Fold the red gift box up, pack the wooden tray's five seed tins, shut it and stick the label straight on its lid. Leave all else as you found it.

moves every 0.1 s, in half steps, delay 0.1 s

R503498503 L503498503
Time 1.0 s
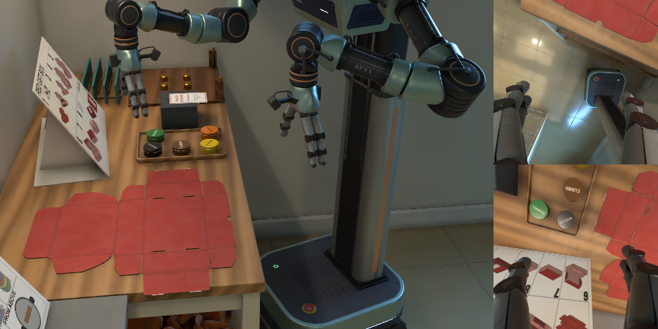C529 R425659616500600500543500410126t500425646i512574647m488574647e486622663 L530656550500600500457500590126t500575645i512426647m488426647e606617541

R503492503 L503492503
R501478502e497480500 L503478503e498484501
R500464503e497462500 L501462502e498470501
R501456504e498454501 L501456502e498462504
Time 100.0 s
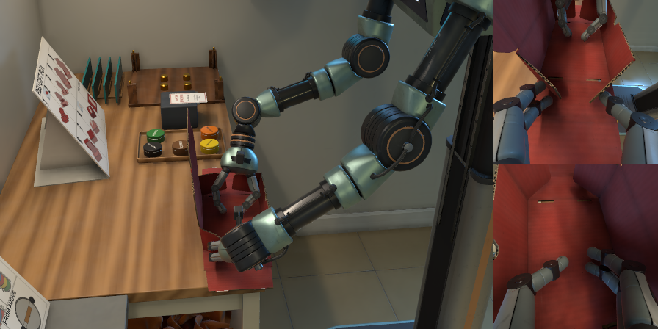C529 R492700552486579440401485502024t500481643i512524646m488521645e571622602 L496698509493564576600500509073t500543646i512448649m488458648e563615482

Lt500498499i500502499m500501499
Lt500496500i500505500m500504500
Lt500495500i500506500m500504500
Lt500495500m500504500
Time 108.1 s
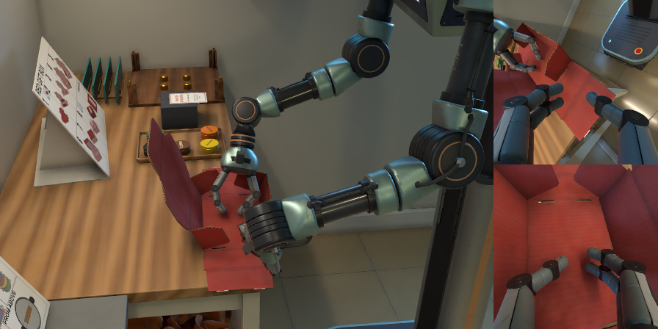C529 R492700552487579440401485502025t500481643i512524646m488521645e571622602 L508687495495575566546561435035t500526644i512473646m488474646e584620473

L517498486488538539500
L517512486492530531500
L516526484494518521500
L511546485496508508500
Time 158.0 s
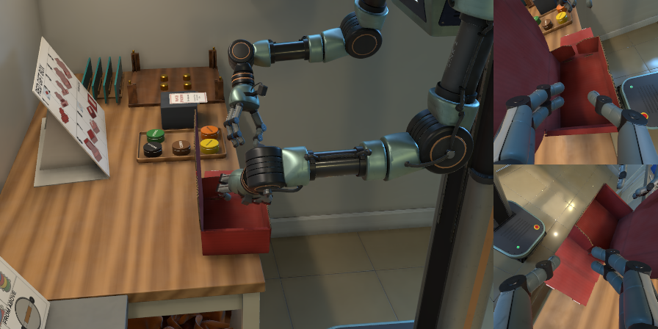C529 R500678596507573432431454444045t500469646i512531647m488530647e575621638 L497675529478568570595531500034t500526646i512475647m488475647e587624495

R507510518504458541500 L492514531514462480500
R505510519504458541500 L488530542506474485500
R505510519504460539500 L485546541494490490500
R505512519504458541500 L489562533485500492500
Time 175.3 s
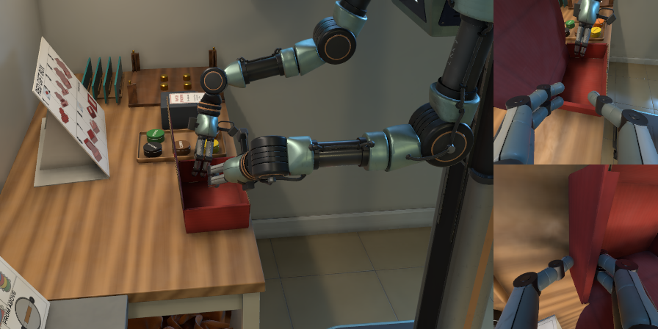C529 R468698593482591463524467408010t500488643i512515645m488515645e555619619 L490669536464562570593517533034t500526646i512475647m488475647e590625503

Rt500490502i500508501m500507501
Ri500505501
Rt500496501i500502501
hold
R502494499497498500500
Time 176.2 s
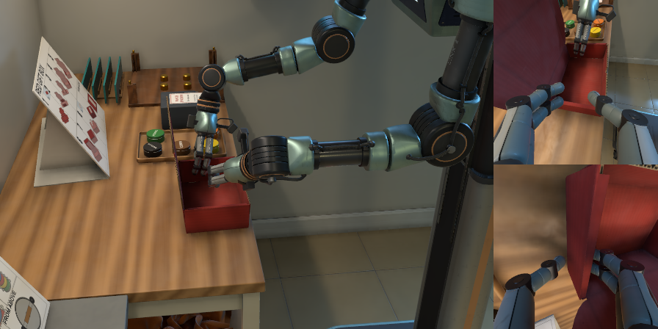C529 R469695593484590459524463410029t500477645i512523647m488522646e554618620 L490669536464562570593517533034t500526646i512475647m488475647e590625503

R524460506506500479500
R532462507513502476500
R531466508516502476500
R520482514511500483500
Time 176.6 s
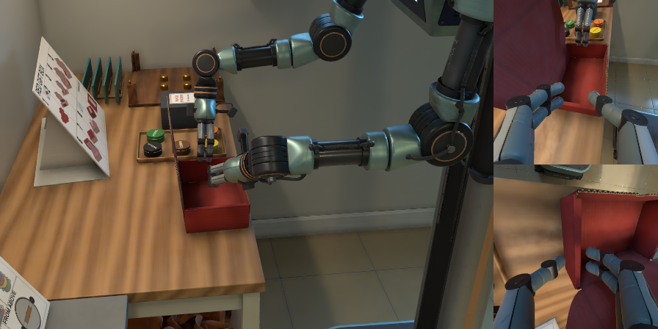C529 R473687594498592461518462409029t500477645i512523647m488522646e552617621 L490669536464562570593517533034t500526646i512475647m488475647e590625503

R508500522505500490500
R504514520
R502518509
R503520503
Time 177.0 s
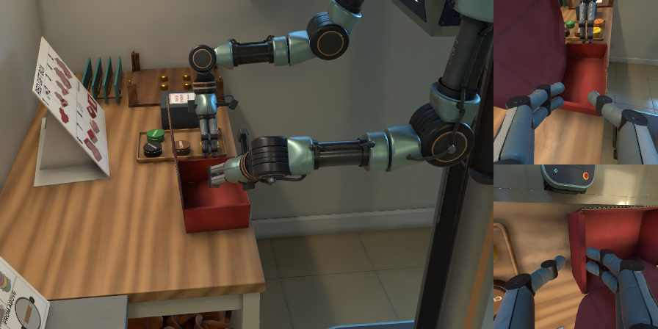C529 R475686598505594466514465407029t500477645i512523647m488522646e551617622 L490669536464562570593517533034t500526646i512475647m488475647e590625503

R502520499
R503526500 L502500499
R503530500m500500501
R504528502
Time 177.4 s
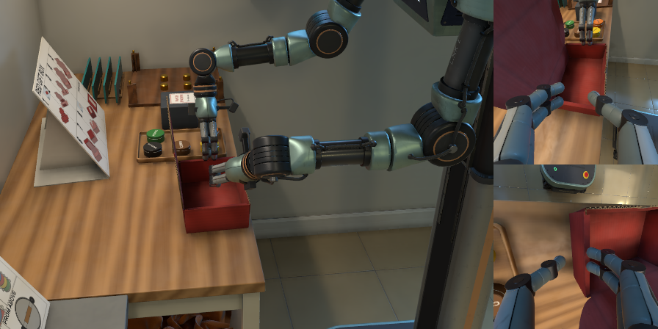C529 R475688598505593465515464408030t500477645i512524646m488523646e549616622 L491669536463562570593518533034t500526646i512475647m488475647e590624503

R504526502
R503518500i500498502m500499502
R504506499
R505498496
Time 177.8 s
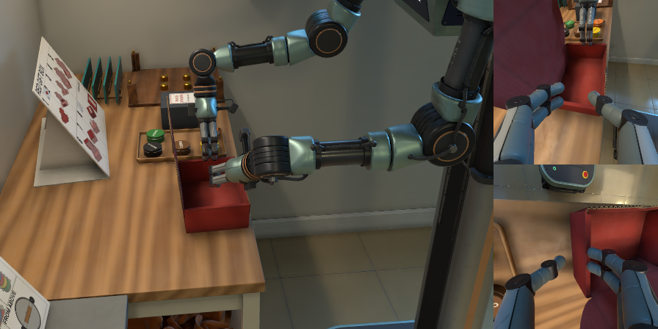C529 R475688598505593464515464408031t500477645i512525646m488524646e549615622 L490669536463562570593518533034t500526646i512475647m488475647e590624503

R505490490i500497501
R510478487m500499501
R512464487i500499500
R516448491i500501499m500500499
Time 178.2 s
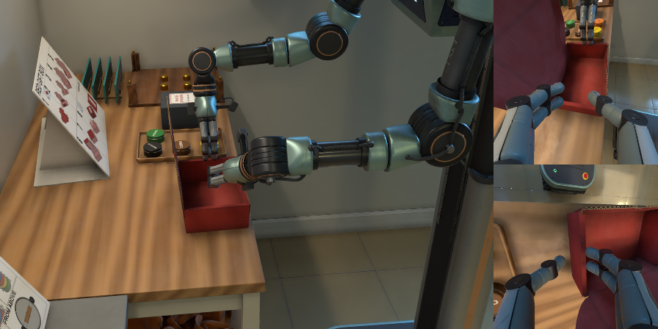C529 R476686597506594465515465407029t500477645i512522648m488523647e551617621 L489670536464562570593517533034t500526646i512475647m488475647e590625503

R517440499
R511460501
hold
R502498499
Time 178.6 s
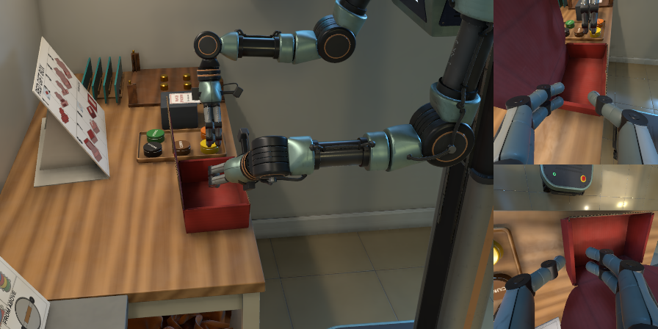C529 R478676596505594466515466407029t500477645i512523647m488523646e555619622 L490669536464562570593517533034t500526646i512475647m488475647e590625503

hold
R501496502502504499500t500495500i500505500m500505500
R500496513503524495500t500487500i500513500m500513500
R499496524505546490500t500487500
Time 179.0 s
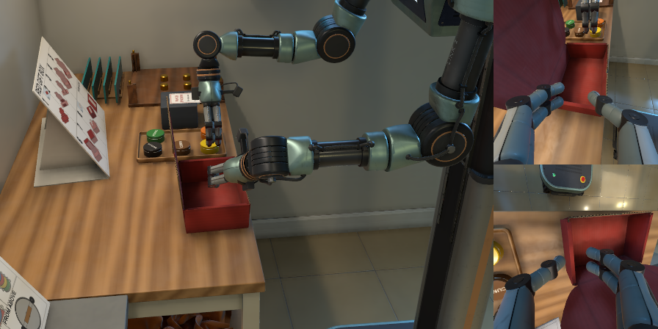C529 R478676596505594466513466407031t500475645i512524647m488524646e555618622 L490670536464562570593517533034t500526646i512475647m488475647e590625503

R500496531508558488500
R500496531508560488500
R500496531507560486500
R500496531507562486500
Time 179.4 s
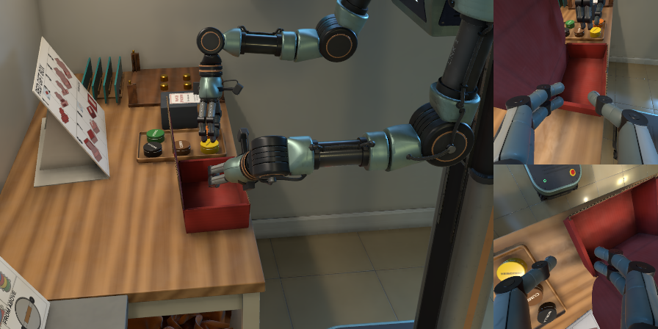C529 R478675602501595470474471408055t500463645i512535647m488535646e557619625 L490670536464562570593517533034t500526646i512475647m488475647e590625503

R499494530508560488500
R499496530508558488500
R499496530508560488500
R499496530508560488500
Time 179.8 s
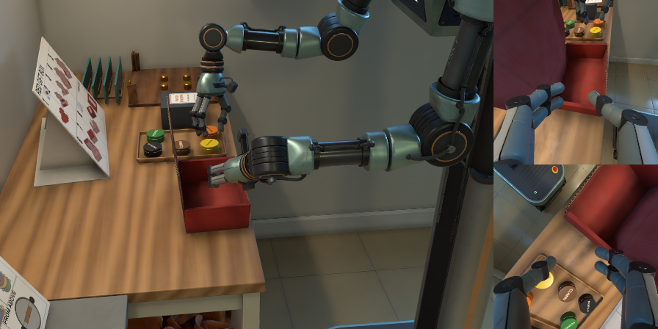C529 R477675609498597476434480428056t500463645i512536647m488535646e558619628 L490670536464562570593517533034t500526646i512475647m488475647e590625503

R499494530507558486500
R499494530507560486500
R499496530508560488500
R499496530508558488500
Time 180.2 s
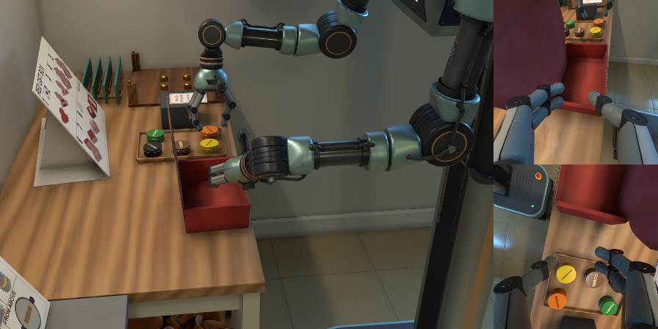C529 R476674616498598482407491464056t500463645i512536647m488535646e557618630 L490670536464562570593517533034t500526646i512475647m488475647e590625503

R497494531508560488500
R497494531508562488500
R499496530507560486500
R499496530507560486500
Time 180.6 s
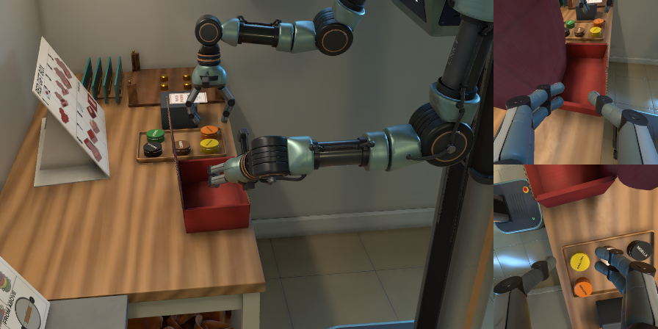C529 R475674623500599488400501507056t500463645i512536647m488535646e555617632 L490670536464562570593517533034t500526646i512475647m488475647e590625503

R498498525508558488500
R498504523507556489500
R500516521505548490500
R500530521505536493500
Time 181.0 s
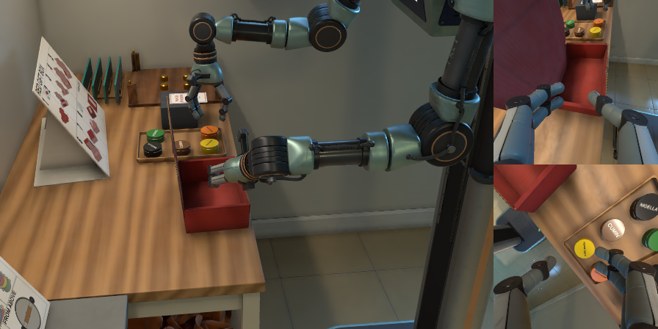C529 R475674629506600492413509549056t500463645i512536647m488535646e551615634 L490670536464562570593517533034t500526646i512475647m488475647e590625503

R502552514505520496500
R502566506
R503548500
hold
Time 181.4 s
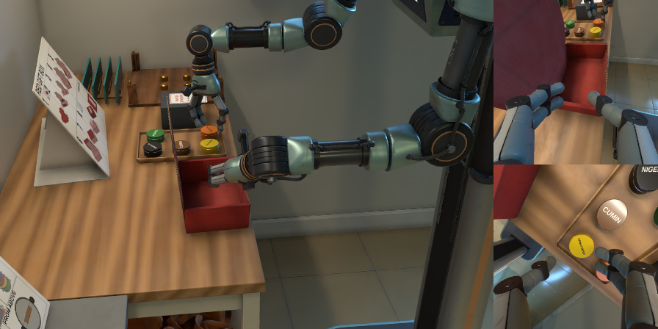C529 R474685632509599493423511563056t500463645i512536647m488536646e548614633 L490670536464562570593517533034t500526646i512475647m488475647e590625503

hold
hold
hold
hold
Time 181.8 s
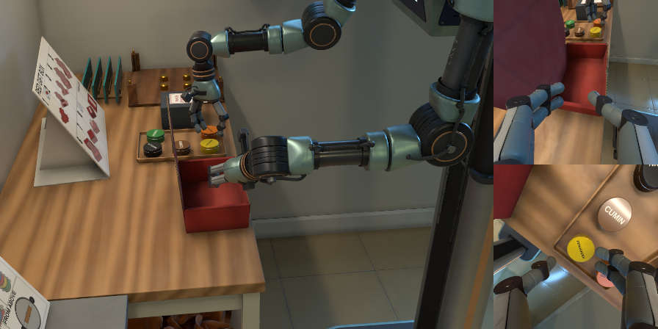C529 R474687632508599493423510563056t500463645i512536647m488536646e548613633 L490670536464562570593517533034t500526646i512475647m488475647e590625503

R504498499
hold
hold
hold
R498516501t500495500i500505500m500506500
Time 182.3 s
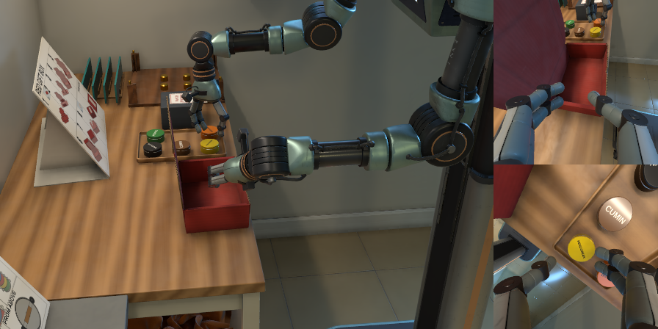C529 R475687632508599493423510563056t500463645i512536647m488536646e548614633 L490670536464562570593517533034t500526646i512475647m488475647e590625503

R497536503
R496538501m500504500
R498532501i500502500
R502528499
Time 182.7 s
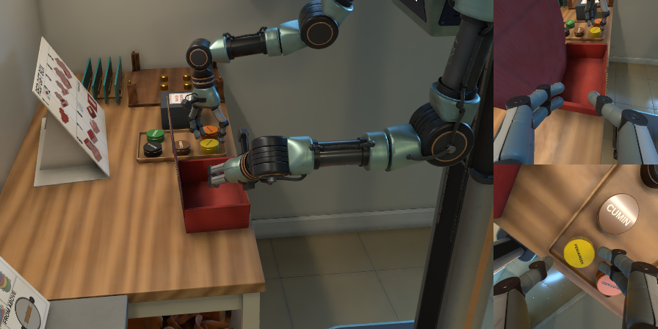C529 R474693632509599493423511563065t500458645i512540647m488540646e545612631 L490670536464562570593517533034t500526646i512475647m488475647e590625503

R504528499
R503516500
hold
hold
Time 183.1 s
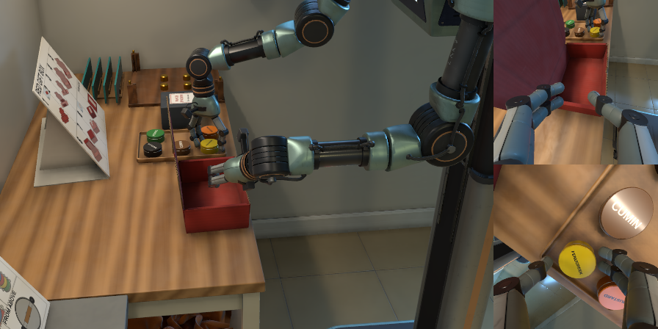C529 R474699633508599493423511563065t500458645i512540647m488540646e543611630 L490670536464562570593517533034t500526646i512475647m488475647e590625503

Rt500504500i500496500m500496500
Rt500512500i500488500m500488500
Rt500512500i500488500m500488500
Rt500501500i500499500m500499500
Rt500506499i500495499m500496499
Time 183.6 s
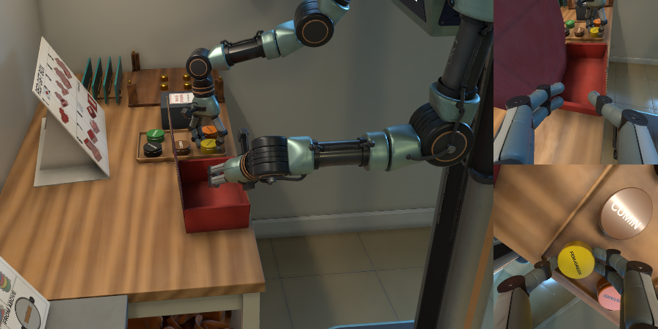C529 R474699633508599493423510563047t500467645i512532647m488531647e543611630 L490670536464562570593517533034t500526646i512475647m488475647e590625503

Rt500513497i500491498m500491498
Rt500517496i500487497m500487497
Ri500487497
Rt500516496i500486497m500486497
R502496499
R502492499
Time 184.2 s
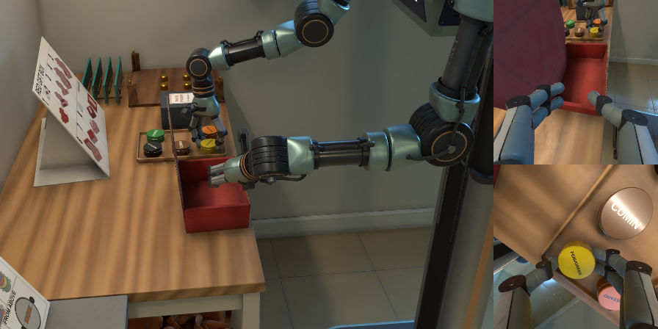C529 R474699633508599493423510563044t500469645i512530646m488530646e543611630 L490670536464562570593517533034t500526646i512475647m488475647e590625503

R502474499
R504452499
R503426500
R506408500
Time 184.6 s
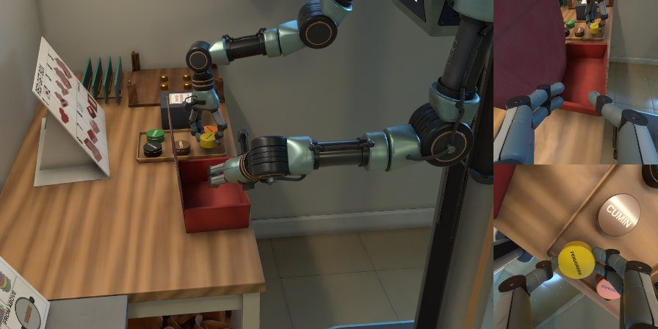C529 R474692632508599494423510563044t500469645i512530646m488530646e545612631 L490670536464562570593517533034t500526646i512475647m488475647e590625503

R513408500500504500500
R526422499499512498500
R545450501499530498500
R565474503499550498500
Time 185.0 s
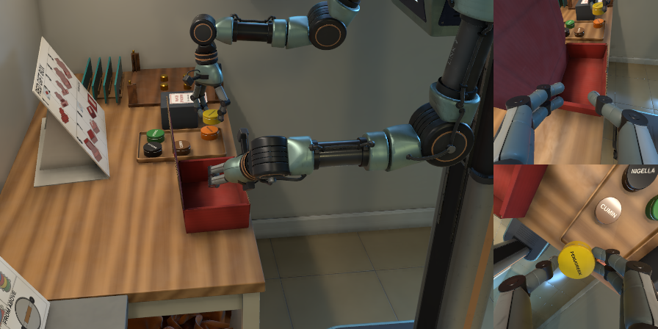C529 R477674633507599493428510568044t500469645i512530646m488530646e552615636 L490670536464562570593517533034t500526646i512475647m488475647e590625503

R579490504499558498500
R583496503500560500500
R583498503500560500500
R583498503499560498500
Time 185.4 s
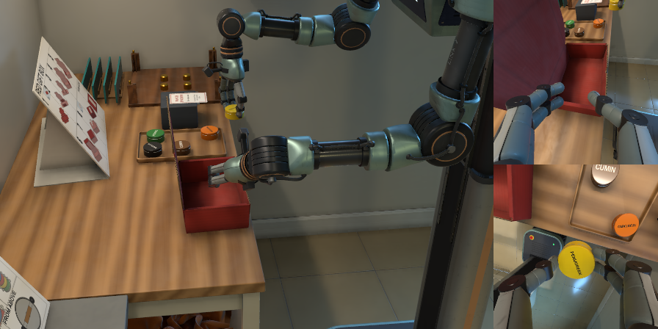C529 R494673633503600491462510592044t500469645i512530646m488530646e569618645 L490669537464562570593517533034t500526646i512475647m488475647e590625503

R585500502499560498500
R577500501500554500500
R550498500499536498500
hold
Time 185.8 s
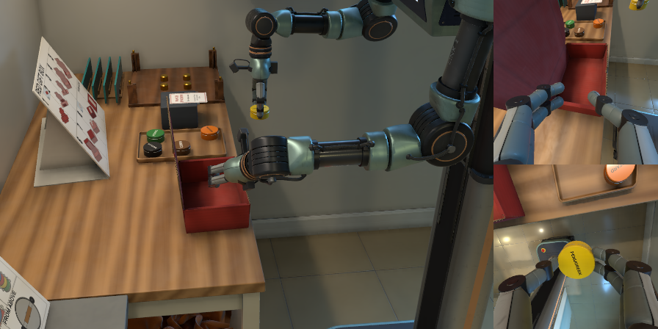C529 R510673634500599490502510599044t500469645i512530646m488530646e587615655 L490669537464562570593517533034t500526646i512475647m488475647e590624503

R502498499
hold
hold
hold
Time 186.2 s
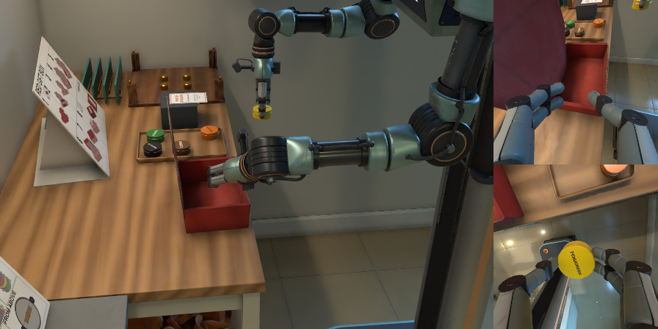C529 R511673634500599489505511599044t500469645i512530646m488530646e589614657 L490670536464562570593517533034t500526646i512475647m488475647e590624503

hold
hold
R503498500
hold
hold
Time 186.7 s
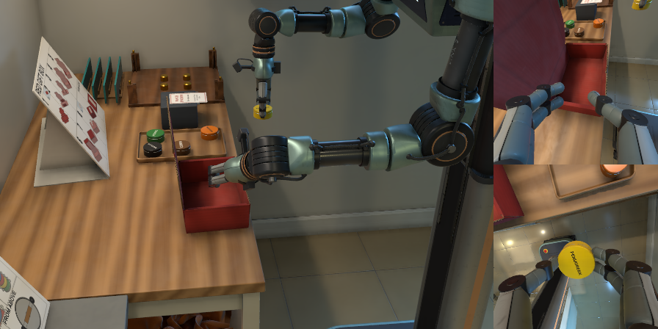C529 R511673634500599489505511599044t500469645i512530646m488530646e589614657 L490670537464562570593517533034t500526646i512475647m488475647e590624503

hold
B501500504
B502500516
B504500532
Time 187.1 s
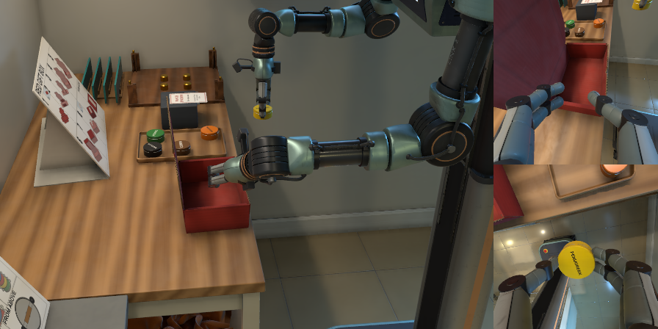C529 R511673634500599489504511599044t500469645i512530646m488530646e588614657 L490669536463562570593518533034t500526646i512475647m488475647e590624503

B506501547
B508501558
B509501566
B509501567
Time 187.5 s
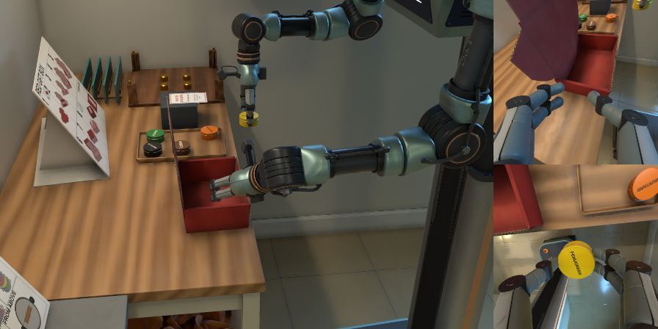C529 R499673620501599489491511599044t500469645i512530646m488530646e573614653 L492669520454562564587518545034t500526646i512475647m488475647e595624500

B509502565
B508501557
B506501544
B504500529
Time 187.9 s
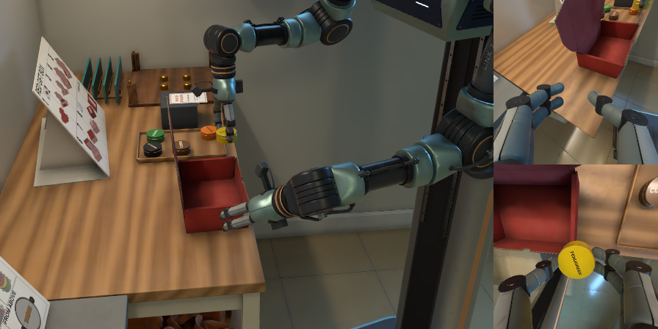C529 R486673596504599490473511596044t500469645i512530646m488530646e553614643 L497670497443562555577517561034t500526646i512475647m488475647e603625497

B501500512
hold
hold
hold
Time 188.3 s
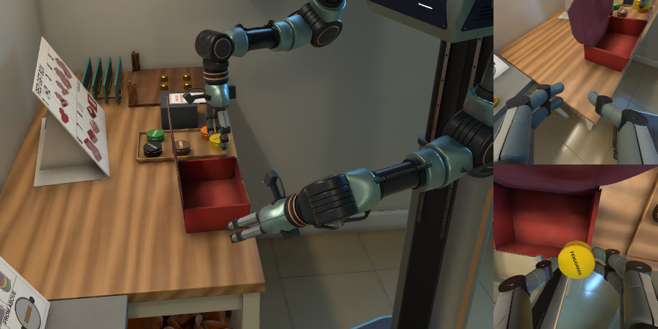C529 R483673590504599490468511594044t500469645i512530646m488530646e547614640 L500670491440562551574517565034t500526646i512475647m488475647e606625497

hold
hold
hold
hold
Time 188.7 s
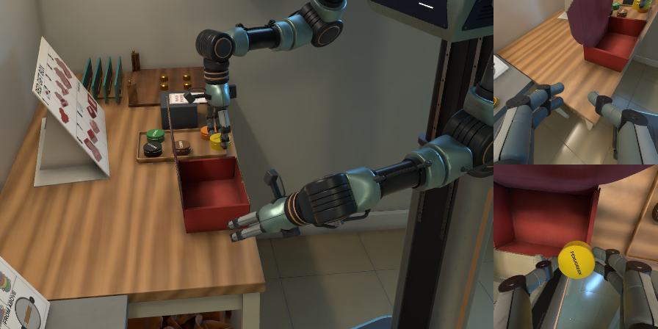C529 R483673590504599490468511594044t500469645i512530646m488530646e547614640 L500670491440562551574517565034t500526646i512475647m488475647e605624497

hold
hold
hold
hold
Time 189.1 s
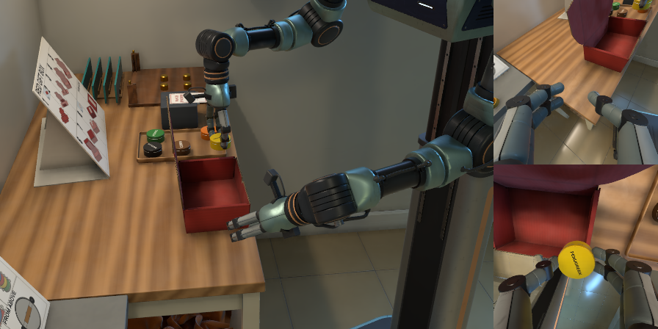C529 R484673590504599490468511594044t500469645i512530646m488530646e547614640 L500669491440562551574518565034t500526646i512475647m488475647e606624497

hold
hold
R508508459
R513518419
R516522398
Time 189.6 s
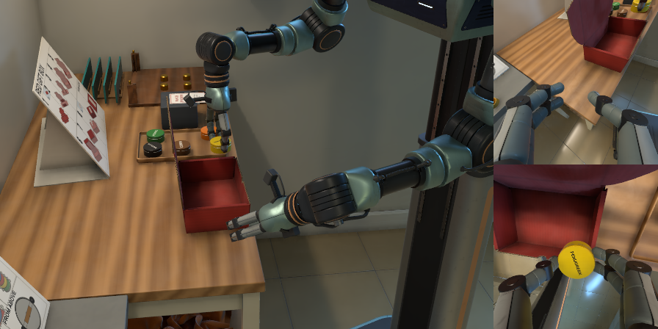C529 R484674585504599489468511594044t500469645i512530646m488530646e548616636 L500669492440562551574518565034t500526646i512475647m488475647e605624497

R514524405501498502500
R511536436
R507550468
R504558492
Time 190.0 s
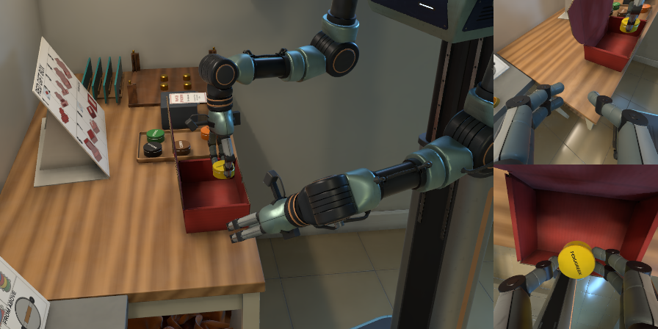C529 R486682567504599490467510594044t500469645i512530646m488530646e554624612 L500670491440562551574517565034t500526646i512475647m488475647e605624497

R501560502
R501558502
R502548499
R502536499
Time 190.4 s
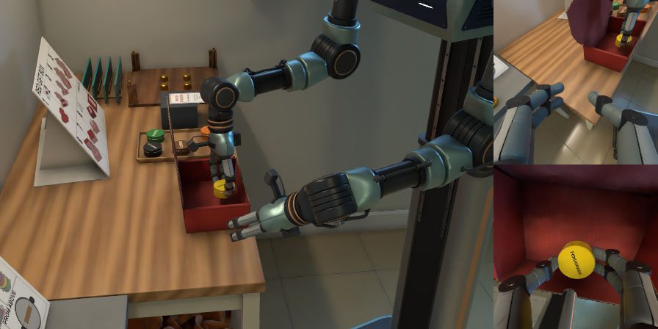C529 R486695567504599490467511594044t500469645i512530646m488530646e554625609 L500670491440562551574517565034t500526646i512475647m488475647e606625497

R503524500
R503512500
hold
R501498502
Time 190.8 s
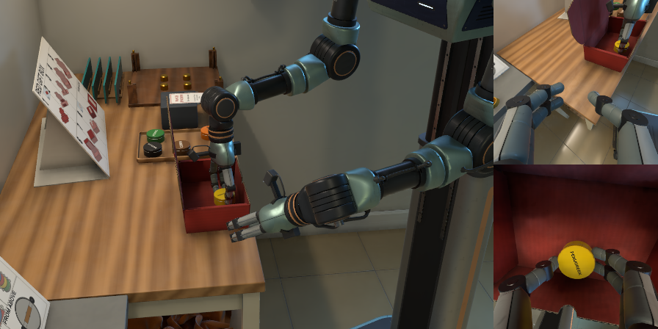C529 R486700567504599490467511594044t500469645i512530646m488530646e554625607 L500670491440562551574517565034t500526646i512475647m488475647e606624497

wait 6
R500500500t500508498i500493499m500494499
Rt500501500i500499500m500499500
Rt500499500i500502500m500502500
Rt500498500i500503500m500503500
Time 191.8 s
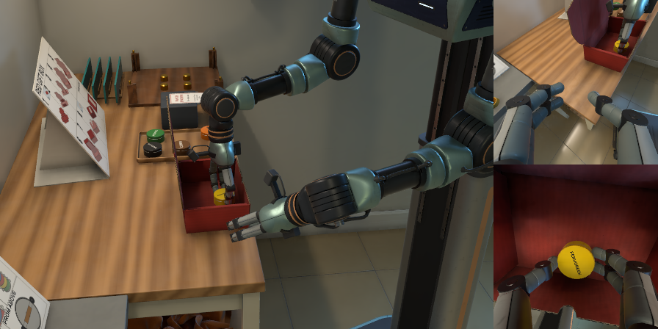C529 R486700567504599490467510594046t500467645i512531646m488531646e554625607 L500670491440562551574517565034t500526646i512475647m488475647e606624497

Rt500497500i500504500m500504500
Rt500497500
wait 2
R503496500t500499500i500501500m500501500
R503492500
R501480502
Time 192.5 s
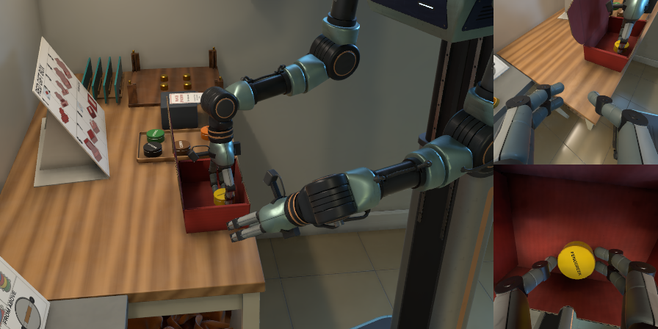C529 R486700567504599490467511594054t500464645i512535646m488535646e554625607 L500670491440562551574517565034t500526646i512475647m488475647e606624497

R501462502
R503442500
R503424500
R499420514
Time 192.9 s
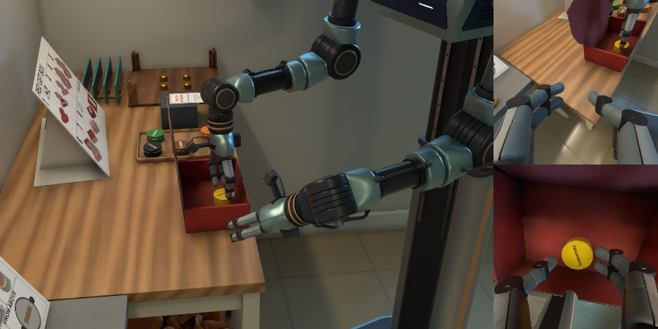C529 R486692567503599490467511594055t500463645i512535646m488535646e555625609 L500670491440562551574517565034t500526646i512475647m488475647e606624497

R497426537
R493444563
R487462587
R485476599
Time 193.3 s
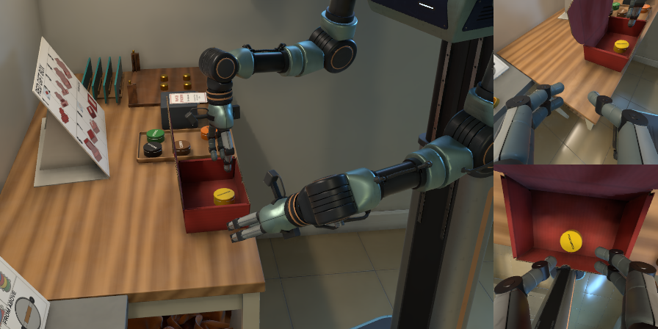C529 R485677574503599490467510594055t500463645i512535646m488535646e552623620 L500670491440562551574517565034t500526646i512475647m488475647e606625497

R484482605
R484488605
R483494601
R470496588500510503500
